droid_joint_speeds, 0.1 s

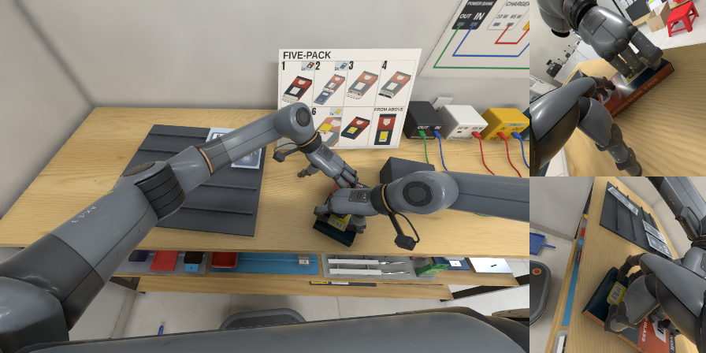R joints 8 107 -41 131 -69 22 137, 346 -208 24, -1 -2 -100, 54 84 -2, 28, tips 18 15 108, 27 76 108, 6 44 75, -13 40 67. L joints 64 7 -61 53 -80 70 96, 467 -204 24, 3 -12 -99, 58 81 -9, 96, tips 17 28 115, 31 -121 114, 6 -122 115, -20 -122 112. Torso joints 637. Base. Head -4 53. Camera 123 -5 534, 60 -4 -80, -7 -100 0

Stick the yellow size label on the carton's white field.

[-0.04, -0.01, 0.00, -0.05, 0.24, 0.00, -0.24, 0.80, -0.001, 0.055, 0.000, -0.005, -0.055, -0.002, 0.000, 0.000, 0.000, 0.000, 0.000, 0.000, 0.00, 0.00, 0.00, 0.00, 0.00, 0.00, 0.00, 0.00, 0.000, 0.000, 0.000, 0.000, 0.000, 0.000, 0.000, 0.000, 0.000, 0.000, 0.000, 0.000, 0.000, 0.000, 0.000, 0.00, 0.00, 0.00]
